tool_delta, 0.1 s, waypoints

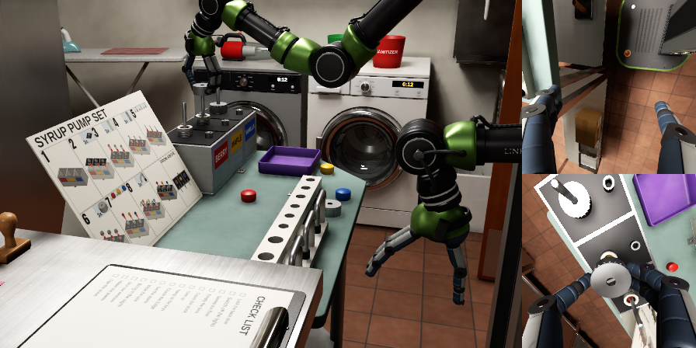R -164 303 1519, 0 100 0, 78 0 -62, 43, tips 0 -29 144, 12 31 146, -12 31 146. L 254 494 820, -24 97 6, 93 25 -26, 126, tips 0 75 145, 12 -74 147, -12 -74 147. Base. Camera 1340, 0 34 94, 100 1 0

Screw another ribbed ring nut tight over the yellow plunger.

R501502522500500500485t500519494i500482495m500482495 L500501500500500500500i500500500m500500500 B500501500
